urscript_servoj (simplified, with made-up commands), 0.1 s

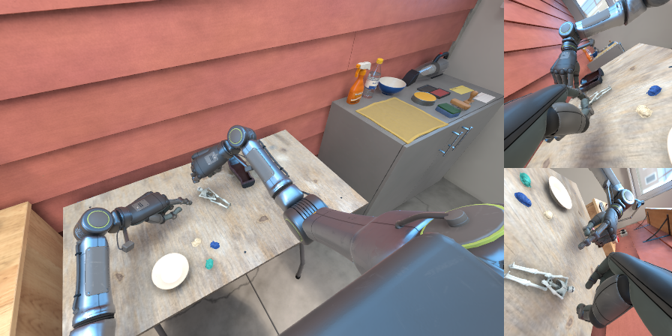R joints 35 15 74 55 -80 -96, 756 -188 81, 49 8 -87, -10 99 4, 20, tips 18 30 148, 18 82 149, 7 52 88, -11 48 79, -25 46 71. L joints 28 -6 78 47 -73 -61, 664 -30 46, 13 -35 -93, -33 87 -37, 0, tips 39 -93 112, 34 -131 144, 6 -48 76, -12 -44 70, -26 -45 65. Torso joints 765. Camera 128 -42 738, 62 -35 -70, -49 -87 0
right: servoj([0.6119, 0.2547, 1.2954, 0.9606, -1.3951, -1.6767])
right: rq_move(211)
right: set_thumb([0.018, 0.030, 0.148])
right: set_index([0.018, 0.082, 0.149])
right: set_middle([0.007, 0.052, 0.088])
right: set_ring([-0.011, 0.048, 0.079])
right: set_little([-0.025, 0.046, 0.071])
left: servoj([0.4844, -0.0980, 1.3609, 0.8245, -1.2755, -1.0613])
left: rq_move(255)
left: set_thumb([0.039, -0.093, 0.112])
left: set_index([0.034, -0.131, 0.144])
left: set_middle([0.006, -0.048, 0.076])
left: set_ring([-0.012, -0.044, 0.070])
left: set_little([-0.026, -0.045, 0.065])
set_torso([0.765])

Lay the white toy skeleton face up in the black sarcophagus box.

right: servoj([0.6402, 0.2501, 1.2201, 0.9691, -1.4134, -1.8105])
right: rq_move(210)
right: set_thumb([0.018, 0.029, 0.148])
right: set_little([-0.025, 0.047, 0.071])
left: set_thumb([0.039, -0.093, 0.113])
left: set_middle([0.006, -0.047, 0.077])
left: set_little([-0.026, -0.044, 0.065])
